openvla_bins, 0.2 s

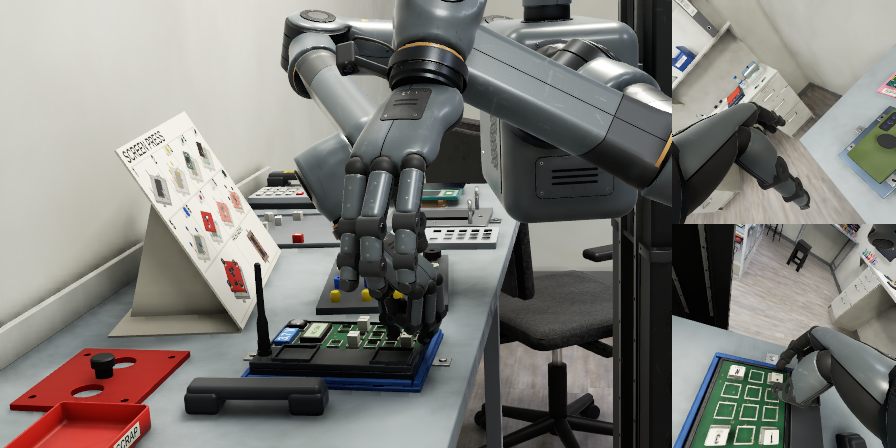R 88 132 1244, 0 92 40, 83 22 -51, 10, tips 17 28 124, 25 65 124, 6 43 75, -13 40 67. L 45 25 810, 8 98 21, 41 -22 88, 96, tips 17 13 122, 29 -106 123, 6 -107 125, -18 -107 121. Base. Camera 460, -6 -97 -23

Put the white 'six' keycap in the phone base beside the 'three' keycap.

128 126 127 128 128 128 27 128 128 128 128 128 128 128 128 128 128 128 128 128 128 128 128 128 128 255 128 128 128 128 128 128 128 128 128 128 128 128 128 128 128
